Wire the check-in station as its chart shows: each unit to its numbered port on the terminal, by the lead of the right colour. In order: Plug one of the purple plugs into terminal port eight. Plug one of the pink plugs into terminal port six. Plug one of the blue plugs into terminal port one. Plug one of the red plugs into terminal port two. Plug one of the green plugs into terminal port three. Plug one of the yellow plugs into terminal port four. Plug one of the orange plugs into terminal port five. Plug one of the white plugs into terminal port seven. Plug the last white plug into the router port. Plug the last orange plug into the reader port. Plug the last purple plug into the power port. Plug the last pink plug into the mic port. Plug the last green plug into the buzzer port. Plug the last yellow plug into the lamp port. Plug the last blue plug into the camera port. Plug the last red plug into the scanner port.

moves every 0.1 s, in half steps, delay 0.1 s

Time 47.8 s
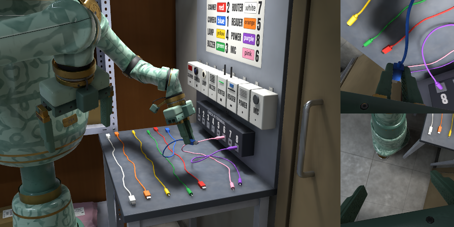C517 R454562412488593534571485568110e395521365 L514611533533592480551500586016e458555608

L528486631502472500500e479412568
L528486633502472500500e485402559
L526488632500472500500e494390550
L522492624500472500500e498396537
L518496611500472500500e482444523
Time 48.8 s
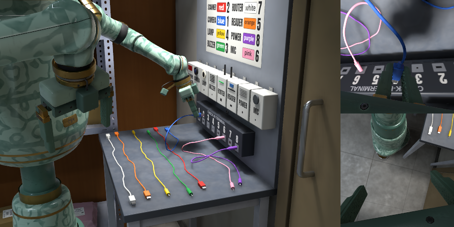C517 R454562412488593534571485568110e395521365 L521612599539592500499501600016e438533626

L449558610502462502500
L458552592502468500500
L477542571502476500500
L504528546500484500500
L527516526
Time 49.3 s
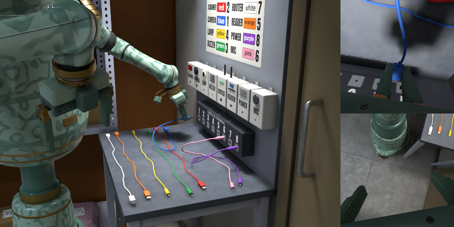C517 R454562412488593534571485568110e395521365 L513624623537592511472500596016e431539625

L529506514
L515500506
hold
hold
hold
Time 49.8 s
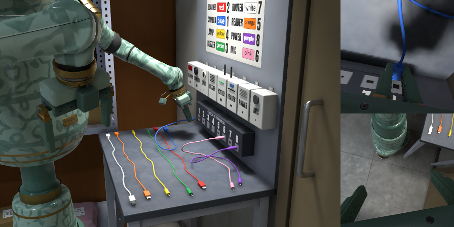C517 R454562412488593534571485568110e395521365 L517625626537592511470500595016e434539624

hold
L505500507
L510500514
L513498516498500500500
L514498510
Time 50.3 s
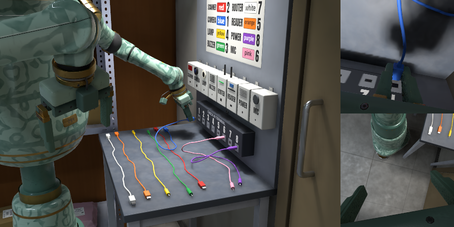C517 R454562412488593534571485568110e395521365 L519626627537592511470500595016e436539624

L509498505
hold
hold
hold
L502498502
L505498505
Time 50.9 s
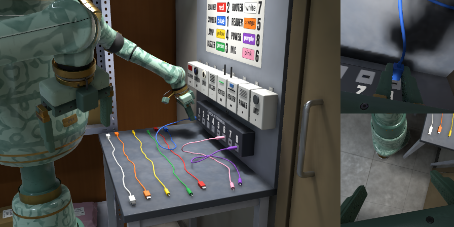C517 R454562412488593534571485568110e395521365 L520625628537593510470501595016e437539624

L509498505
L509498503
L511498504
L513498506
L513498506
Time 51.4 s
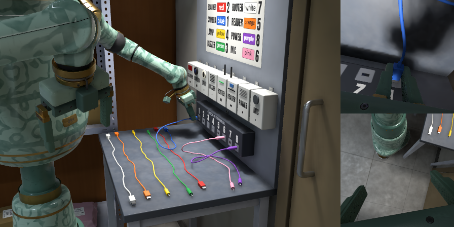C517 R454562412488593534571485568110e395521365 L522625629536593510471501596016e440539623

L513498506
L515498506
L517498507502498498500
L520498509
L522498509
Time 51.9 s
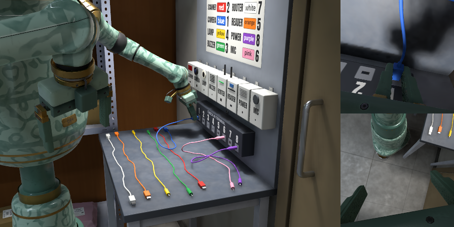C517 R454562412488593534571484568110e395521365 L524625629535593510470501595016e442539623

L502502502500500500500
L502500502502500498500
L502500502
hold
hold
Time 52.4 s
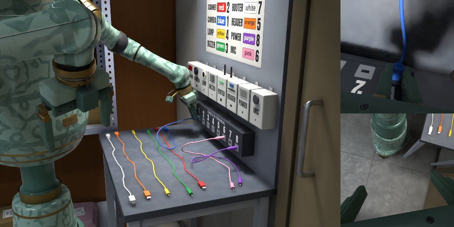C517 R454562412488593534571485568110e395521365 L524625630535593510470501595016e442539623

hold
L500498500
L496498501
hold
L496498499
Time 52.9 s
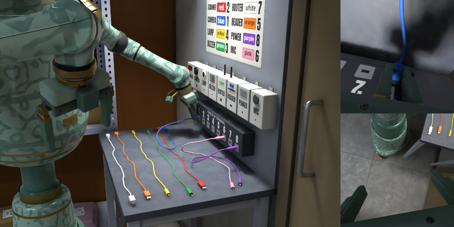C517 R454562412488593534571485568110e395521365 L524625630535593510470501595016e441539623

hold
hold
L498498500
hold
hold
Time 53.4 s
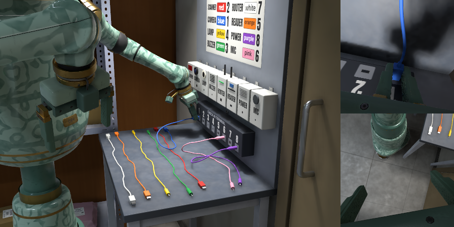C517 R454562412488593534571485568110e395521365 L524625630536593510470501595016e441539623

hold
L500498500
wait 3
L498500500500500500512
hold
hold
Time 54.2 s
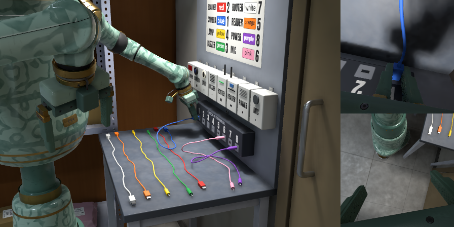C517 R454562412488593534571485568110e395521365 L524625630535593510470501595027e441539623

L500498500
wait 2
L496498499
L481482493
L467470483
L470476464500510500500
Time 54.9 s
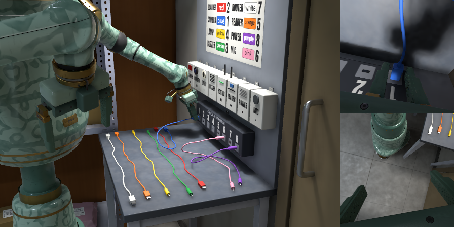C517 R454562412488593534571485568110e395521365 L521623629536593510470501595028e437536625

L480492442500522500500
L491512410500534500500
L495526383500546500500
L497528369500552500500
L496524367500552500500
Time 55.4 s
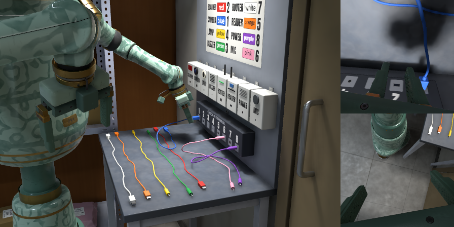C517 R454562412488593534571485568110e395521365 L518624607537593501498500600028e437538624

L498520367498552500500
L498514365498554500500
L498506365498554500500
L500502364498554500500
L502496366500554500500
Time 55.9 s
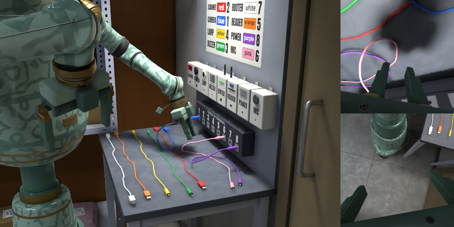C517 R454562412488593533571485568110e395521365 L517628572534593484544500590028e447547618

L504494366500554500503
L505496368498552502503
L505500369498550502500
L507504369498552500500e544558420
L509510373498550500500
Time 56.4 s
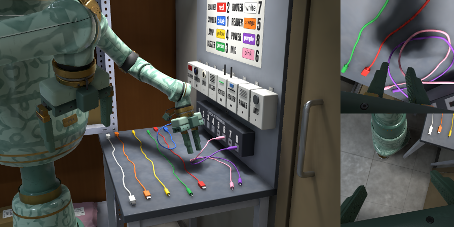C517 R454562412488593533571485568110e395521365 L518628537522593470580500560031e458562601

L508514391498544500500
L508518414500536500500
L507526442500524500500
L504532465500512500500
L502524486
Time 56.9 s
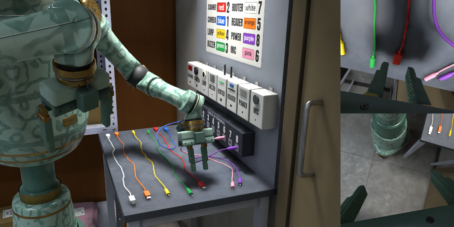C517 R454562412488593533571485568110e395521365 L521633513511593465595500531031e466569584

hold
hold
hold
hold
hold
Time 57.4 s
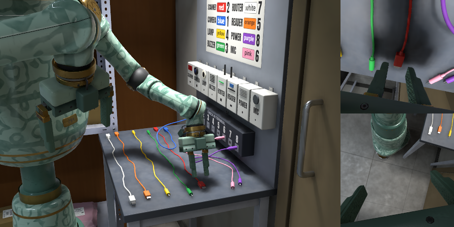C517 R454562412488593534571485568110e395521365 L521636512511593465595500530031e466570583

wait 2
L502514500500498500500
L504528499
L502532498498498498500
L500528500500498498500
L500522502
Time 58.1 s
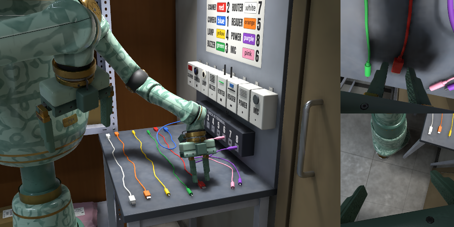C517 R454562412488593534571485568110e395521365 L521642512512593464595500532031e465572580

L500514500500500500500
hold
hold
L500500500500500500469
hold
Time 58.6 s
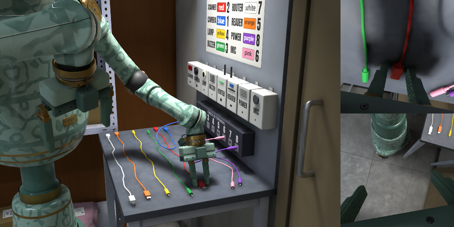C517 R454562412488593534571485568110e395521365 L522644512512593464595500532016e465572580

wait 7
L500502498
hold
hold
L500476500500498500500
L496450503500494500500
L484438513500488500500
L466440528500482500500
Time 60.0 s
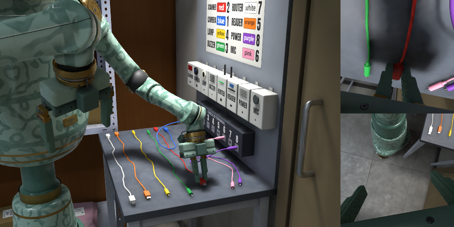C517 R454562412488593534571485568110e395521365 L521637512513593465594500535016e464570584

L443442550500472500500e460478576
L426442567500464500500e444468590
L418444578500460500500e439454595
L423444584500458500500e444440592
L443450597500454502500e450426589
